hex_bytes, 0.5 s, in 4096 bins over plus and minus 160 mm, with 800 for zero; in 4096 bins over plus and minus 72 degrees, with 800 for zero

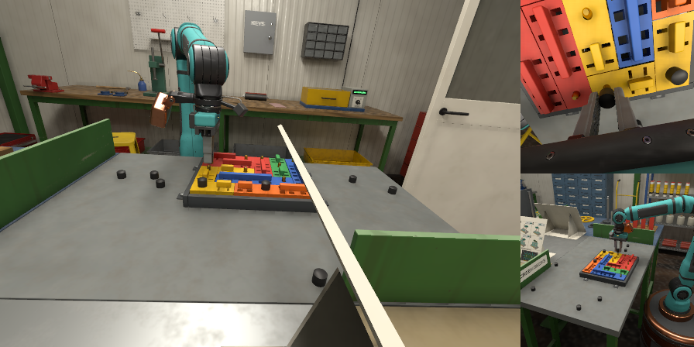R -122 227 617, 0 100 0, 4 0 -100, 21. Camera 303, 3 39 92, 100 -7 0

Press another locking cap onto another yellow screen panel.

80D7FC8BB7F67F6800FFF
